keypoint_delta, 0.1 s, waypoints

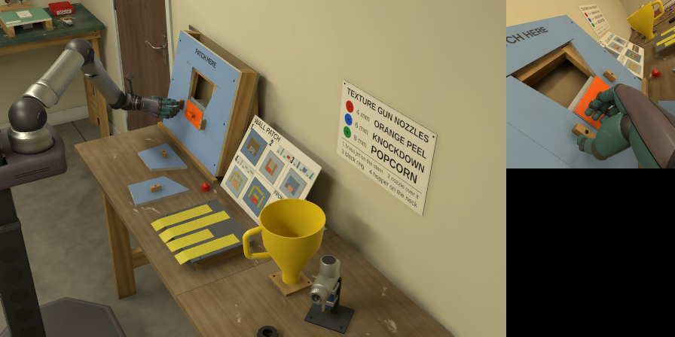R -309 1150 2343, 86 20 46, 49 -12 -86, 33, tips 15 22 124, 21 70 125, 4 71 125, -12 70 121, -27 72 109. Base. Camera 1334, 0 53 85, 100 -1 0

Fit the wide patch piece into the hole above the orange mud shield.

R484475489493547484491533500t500505499i500497500m500498500r500500500l500500500 B500500500
